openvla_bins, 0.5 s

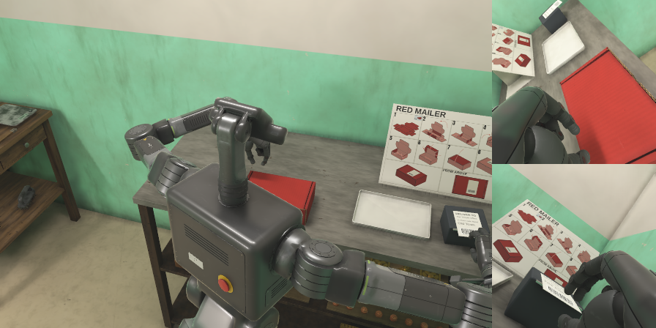R 678 239 1353, 18 3 98, 11 -99 1, 24, tips 15 28 124, 23 67 126, 6 66 125, -10 40 66, -22 39 59. L 43 -9 1605, 3 80 60, -96 -14 23, 11, tips 15 -28 125, 15 -65 126, 7 -44 74, -10 -40 66, -22 -39 59. Base. Camera 1944, -3 -80 -60

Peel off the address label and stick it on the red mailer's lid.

129 127 134 128 128 128 63 128 128 128 128 128 128 128 128 128 128 128 128 128 128 128 128 128 127 128 128 128 30 128 128 128 128 128 128 128 128 128 128 128 128 128 128 128 128 128 128
